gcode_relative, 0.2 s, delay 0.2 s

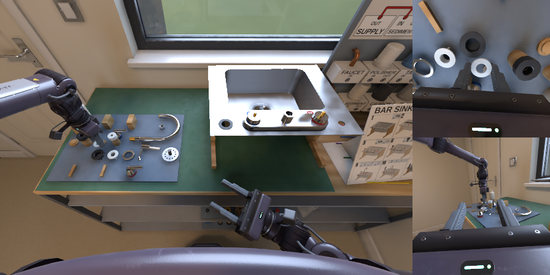R 288 -37 184, 46 86 19, 88 -47 0, 57. L 548 443 56, 0 0 -100, 49 87 0, 37. Base. Head 0 53. Camera 129 0 645, 60 0 -80, 0 -100 0

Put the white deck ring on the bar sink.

T2 G91 G1 X-43.9 Y-9.7 Z4.9 A0.0 B0.0 C0.0 S26.5
